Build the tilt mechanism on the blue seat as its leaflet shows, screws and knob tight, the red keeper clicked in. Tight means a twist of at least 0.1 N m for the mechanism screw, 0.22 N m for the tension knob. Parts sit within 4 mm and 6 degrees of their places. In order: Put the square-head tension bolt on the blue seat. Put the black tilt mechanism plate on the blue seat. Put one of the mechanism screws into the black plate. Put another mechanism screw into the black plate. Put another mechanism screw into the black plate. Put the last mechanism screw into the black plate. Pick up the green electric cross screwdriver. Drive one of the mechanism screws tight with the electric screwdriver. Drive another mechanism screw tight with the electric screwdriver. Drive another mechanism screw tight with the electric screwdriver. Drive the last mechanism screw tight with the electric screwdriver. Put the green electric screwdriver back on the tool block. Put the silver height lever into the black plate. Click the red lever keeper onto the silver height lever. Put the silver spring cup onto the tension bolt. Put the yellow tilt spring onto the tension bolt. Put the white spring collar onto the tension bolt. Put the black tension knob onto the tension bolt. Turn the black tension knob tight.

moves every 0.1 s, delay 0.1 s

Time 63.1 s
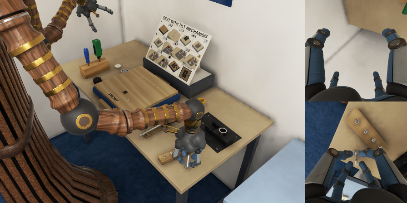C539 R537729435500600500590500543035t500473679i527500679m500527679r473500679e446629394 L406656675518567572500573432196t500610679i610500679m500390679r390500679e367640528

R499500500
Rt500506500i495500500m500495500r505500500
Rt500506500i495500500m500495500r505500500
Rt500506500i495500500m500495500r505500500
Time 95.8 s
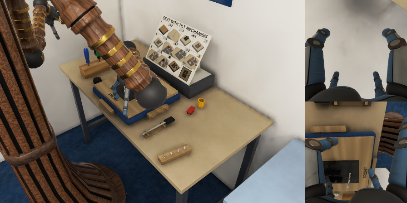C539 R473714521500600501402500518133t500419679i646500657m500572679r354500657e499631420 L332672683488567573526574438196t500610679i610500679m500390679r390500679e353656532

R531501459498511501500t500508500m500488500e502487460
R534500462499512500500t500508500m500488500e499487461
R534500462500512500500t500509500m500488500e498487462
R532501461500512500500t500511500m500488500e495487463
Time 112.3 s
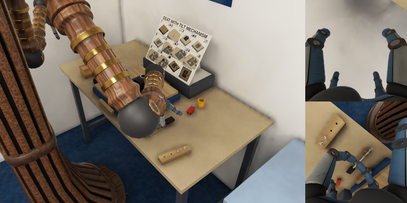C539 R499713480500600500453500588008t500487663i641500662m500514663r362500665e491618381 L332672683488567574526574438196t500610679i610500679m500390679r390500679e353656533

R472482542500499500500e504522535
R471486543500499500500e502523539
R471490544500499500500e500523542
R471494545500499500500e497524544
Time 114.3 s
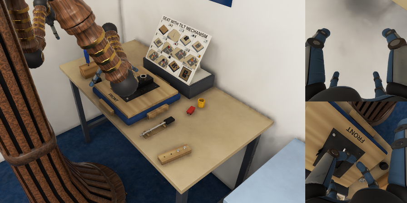C539 R444709563500600499446501584008t500487663i641500662m500514663r362500665e473645464 L332672683488567573526574438196t500610679i610500679m500390679r390500679e353656532

R497533505
R500523500501499500500
R502510499
hold
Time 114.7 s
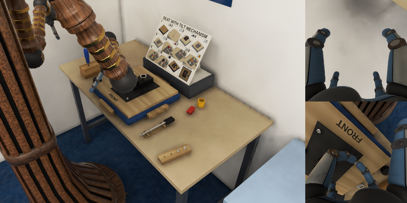C539 R443722565500600498446502584008t500487663i641500662m500514663r362500665e471645466 L332672683488567573526574438196t500610679i610500679m500390679r390500679e353656532

hold
hold
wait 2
R500499498
hold
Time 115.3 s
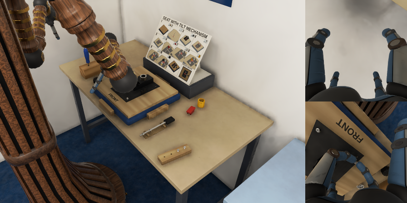C539 R443722565500600499446501584008t500487663i641500662m500514663r362500665e471645465 L332672683488567573526574438196t500610679i610500679m500390679r390500679e353656532

hold
R498504497500500498500
R497507497500500496500
R497507498
R499506499500500499500
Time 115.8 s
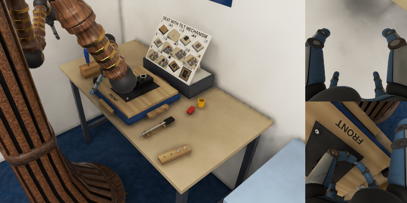C539 R443724565504600499446503584008t500487663i641500662m500514663r362500665e470645466 L332672683488567573526574438196t500610679i610500679m500390679r390500679e353656532

R500506498
R500505498
hold
hold
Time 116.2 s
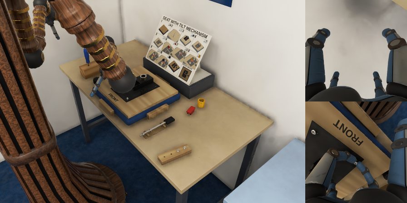C539 R443726565504600499446503584008t500487663i641500662m500514662r362500665e469646466 L332672683488567573526574438196t500610679i610500679m500390679r390500679e353656532

hold
R500496499
R500492499
R500490498
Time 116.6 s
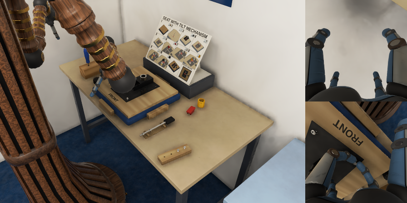C539 R442725565504600499446503584008t500487663i641500662m500514662r362500665e470646466 L332672683488567573526574438196t500610679i610500679m500390679r390500679e353656532

R500490498
R500491499
R500491499
hold
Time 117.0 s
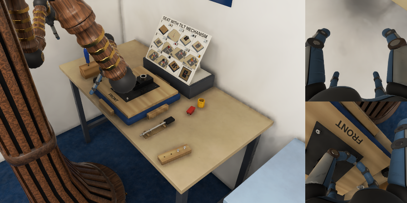C539 R443721565504600499446503584008t500487663i641500662m500514662r362500665e470645466 L332672683488567573526574438196t500610679i610500679m500390679r390500679e353656532

hold
R500499499
hold
R499500498
R499505498501500498500
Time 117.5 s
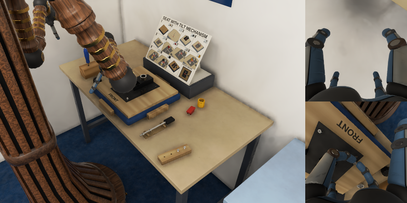C539 R443721565504600499446503584008t500487663i641500662m500514662r362500665e470645466 L332672683488567573526574438196t500610679i610500679m500390679r390500679e353656532

R498509499503500496500
R498509499503500497500
R499507499502500498500e500500500
R500506499e502499501
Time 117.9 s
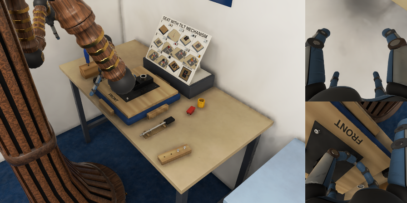C539 R442724565508600502446503584008t500487663i641500662m500514662r362500665e469646465 L332672683488567573526574438196t500610679i610500679m500390679r390500679e353656532

R500505499
R500505499
R499504498
R499502498
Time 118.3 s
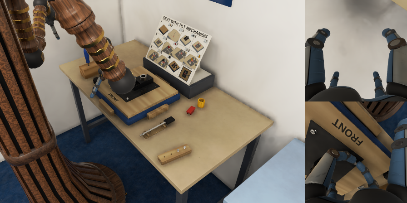C539 R442727565508600502446503584008t500487663i641500662m500514662r362500665e469646465 L332672683488567573526574438196t500610679i610500679m500390679r390500679e353656532

hold
hold
Ri502500498r495500496 Lt500497500i497500500m500503500r503500500
Ri501500499r498500499 Lt500492500i491500500m500509500r509500500
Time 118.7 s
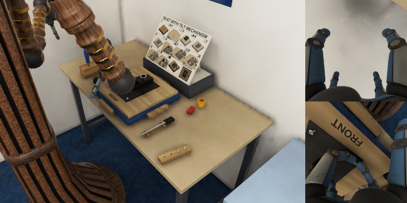C539 R442727565508600502446503584008t500487663i641500662m500514662r362500664e469646465 L332672683488567573526574438196t500609679i609500679m500391679r391500679e353656532

Rt500499500i501500500m500501500r501500500 Lt500488500i488500500m500512500r512500500
Rt500498500m500502500r502500501 Lt500490500i489500500m500511500r511500500
Rt500497500m500503500r502500502 Lt500492500i489500500m500511500r511500500
Rt500496500i502500499m500504500r498500499 Lt500495500i489500500m500511500r511500500
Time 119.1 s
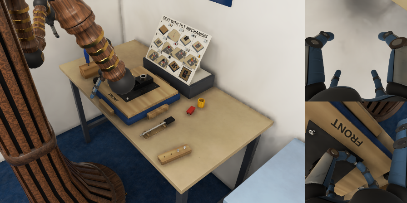C539 R442727565508600502446503584011t500485663i640500662m500516662r362500665e469646465 L332672683488567573526574438171t500596679i594500679m500406679r406500679e353656532

Rt500495500i503500497m500504500r496500497 Lt500495500i489500500m500511500r511500500
Ri503500497r494500495 Lt500494500i489500500m500511500r511500500
Ri503500497r495500495 Lt500492500i489500500m500511500r511500500
Lt500492500i489500500m500511500r511500500
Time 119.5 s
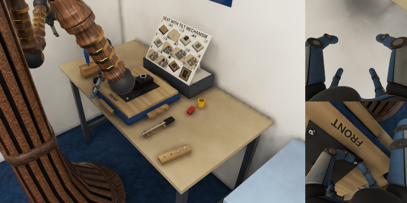C539 R442727565508600502446503584020t500480663i640500663m500519662r358500661e469646465 L332672683488567573526574438149t500588679i581500679m500419679r419500679e353656532

Ri505500496r496500496 Lt500491500i488500500m500512500r512500500
Ri505500496 Lt500491500i488500500m500512500r512500500
Ri505500496r495500496 Lt500491500i488500500m500512500r512500500
Rr495500496 Lt500491500i488500500m500512500r512500500
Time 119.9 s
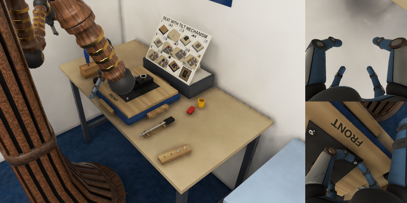C539 R442727565508600502446503584020t500480663i645500659m500520662r359500662e469646465 L332672683488567573526574438123t500576679i566500679m500434679r434500679e353656532

Rr495500496 Lt500491500i488500500m500512500r512500500
Ri502500498 Lt500489500i488500500m500512500r512500500
Lt500488500i487500500m500513500r513500500
Lt500488500i487500500m500513500r513500500
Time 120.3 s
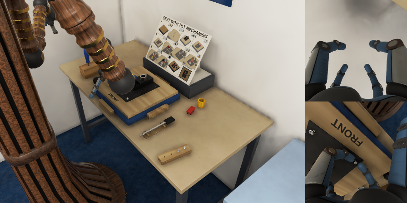C539 R442727565508600502446503584020t500480663i644500659m500520662r356500659e469646465 L332672683488567573526574438095t500563679i552500679m500448679r448500679e353656532

Rr498500498 Lt500487500i487500500m500513500r513500500
Lt500487500i488500500m500512500r512500500
Lt500487500i494500500m500506500r506500500
Lt500487500i496500500m500504500r504500500
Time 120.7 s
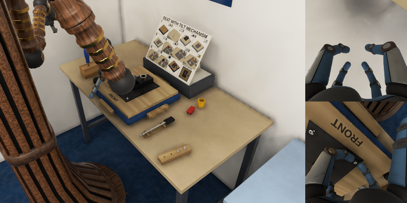C539 R442727565508600502446503584020t500480663i644500659m500520662r356500659e469646465 L332672683488567573526574438065t500547679i538500679m500462679r462500679e353656532

Lt500495498i492500497m500508497r508500497
Lt500486493i476500489m500524489r524500489
Lt500496500i501500500m500499500r499500500
Lt500492498i492500497m500508497r508500497
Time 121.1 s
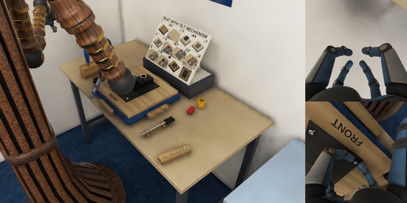C539 R442727565508600502446503584020t500480663i644500659m500520662r356500659e469646465 L332672683488567573526574438037t500533675i524500673m500476673r476500673e353656532

Lt500506503i513500505m500487505r487500505
Lt500502501i504500502m500496502r496500502
R500498499 Lt500503502i509500503m500491503r491500503
R500489498
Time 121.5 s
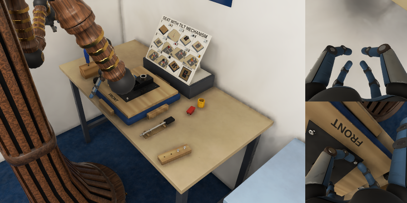C539 R442727565508600502446503584020t500480663i644500659m500520662r356500659e469646465 L332672683488567573526574438049t500536678i533500678m500467678r467500678e353656532

R502479496 Lt500500501
R509475486 Li502500501m500498501r498500501
R518475475e512500477
R523476468e531491475
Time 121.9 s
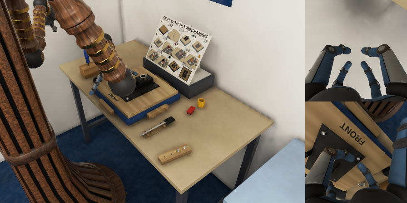C539 R446717560508600503446502584020t500480663i644500659m500520662r356500659e471647458 L332672683488567573526574438053t500536679i536500679m500464679r464500679e353656532

R527479463e549481478
R529484460498500500500e545480474
R530486458497500500500e532484468
R530489458
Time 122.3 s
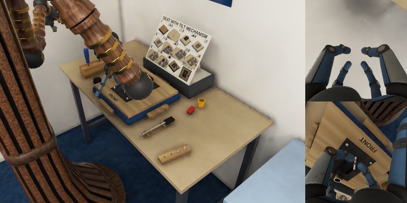C539 R458709543509600502446503584020t500480663i644500659m500520662r356500659e489639444 L332672683488567573526574438053t500536679i536500679m500464679r464500679e353656532

R530492457498501500500
R531496457498503501500
R531499457498505501500
R532500457498507501500
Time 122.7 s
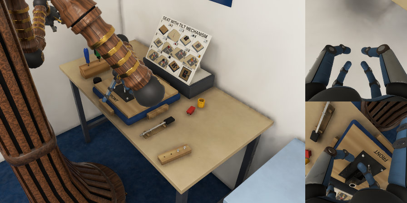C539 R472707525509600501449504586020t500480663i644500659m500520662r356500659e498633426 L332672683488567573526574438053t500536679i536500679m500464679r464500679e353656532

R531500457498508502500
R531501457499509502500
R531501458499510502500e500485457
R530502458499510501500e496486458
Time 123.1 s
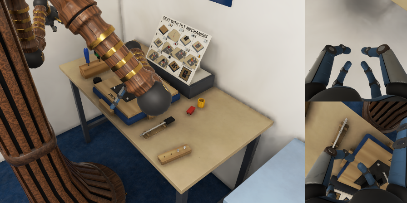C539 R486708507506600499461503592020t500480663i644500659m500520662r356500660e500625406 L332672683488567574526574438053t500536679i536500679m500464679r464500679e353656532

R530505458500509501500e495485460
R530508459500510502500
R530511459500510502500
R529513459500510501500
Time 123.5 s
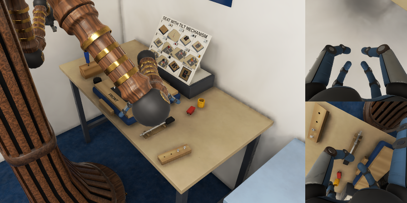C539 R499711489503600498475502597020t500480663i644500659m500520662r356500660e497619389 L332672683488567574526574438053t500536679i536500679m500464679r464500679e353656532

R528514460500510501500
R528515460501510501500
R529516460501509501500e485492475
R528516461501509501500
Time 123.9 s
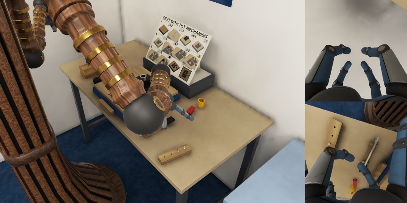C539 R512719472501600499490501599020t500480663i644500659m500520662r356500660e492614376 L332672683488567574526574438053t500536679i536500679m500464679r464500679e353656533

R528515461501509500500
R528514461501508500500
R526515464501508500500
R518517474500506500500
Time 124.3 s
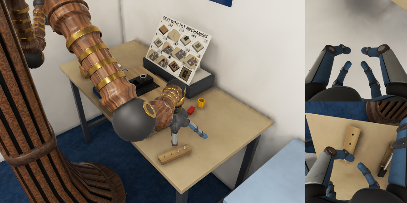C539 R525726455500600501503499600020t500480663i644500659m500520662r356500660e487611369 L332672683488567574526574438053t500536679i536500679m500464679r464500679e353656533

R509518487
R502511496500501499500
R499503500
hold
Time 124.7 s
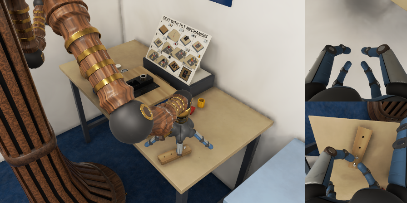C539 R528731452500600501506499600020t500480663i644500659m500520662r356500660e486612369 L332672683488567574526574438053t500536679i536500679m500464679r464500679e353656533

hold
hold
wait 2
L498501500
R498499501
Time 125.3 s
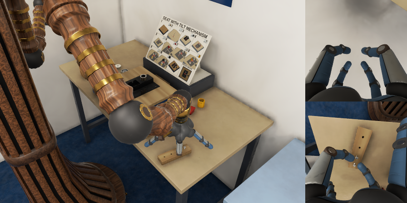C539 R528731452500600501506499600020t500480663i644500659m500520662r356500660e486612369 L332672683488567574526574438053t500536679i536500679m500464679r464500679e353656533

L498500500
hold
hold
R499507500
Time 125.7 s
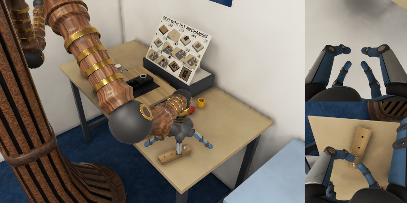C539 R527731452500600501506499600020t500480663i644500659m500520662r356500660e486612369 L332672683488567574526574438053t500536679i536500679m500464679r464500679e353656533

R499515500
R498515501499500500500
R499511500
R499505500
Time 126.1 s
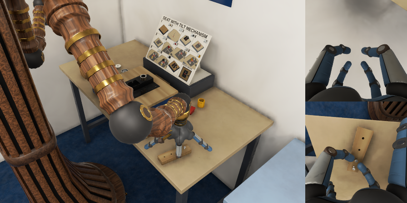C539 R527736452500600500506500600020t500480663i644500659m500520662r356500660e486615372 L332672683488567574526574438053t500536679i536500679m500464679r464500679e353656533

hold
hold
hold
Rt500505500i502500498m500496500r498500498
hold
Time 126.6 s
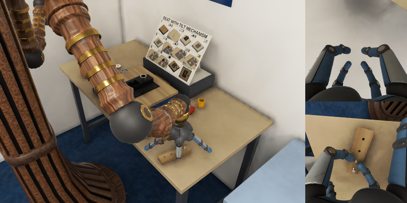C539 R527737452500600500506500600020t500480663i644500659m500520662r356500660e486615372 L332672683488567574526574438053t500536679i536500679m500464679r464500679e353656533

Rt500505500m500495500
Rt500505500m500495500
Rt500505500m500495500
Rt500502500m501500500
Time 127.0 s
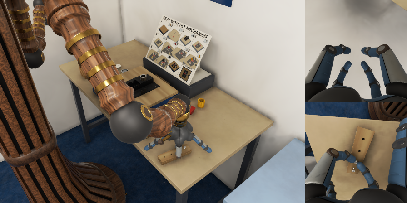C539 R527737452500600500506500600008t500487663i643500660m500514663r357500660e486615372 L332672683488567574526574438053t500536679i536500679m500464679r464500679e353656533

Rt500500499i502500498m500499499r498500498
R499500500i501500499m500499498r499500499
hold
Ri501500499
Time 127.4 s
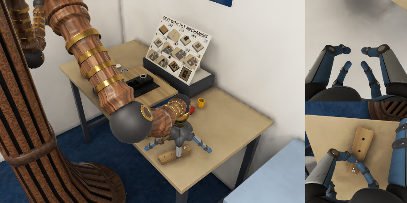C539 R527737452500600500506500600008t500487663i642500661m500514663r358500661e486615372 L332672683488567574526574438053t500536679i536500679m500464679r464500679e353656533

Rr498500498
hold
Rr498500498
R499493500
R499483501500501500500
